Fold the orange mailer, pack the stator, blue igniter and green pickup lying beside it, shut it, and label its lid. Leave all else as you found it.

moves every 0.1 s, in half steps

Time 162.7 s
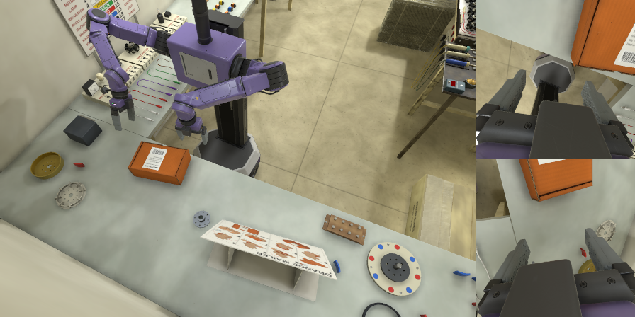C558 R364734443489591459477458412094e336672541 L444734420500600500403500525094e525664437

done
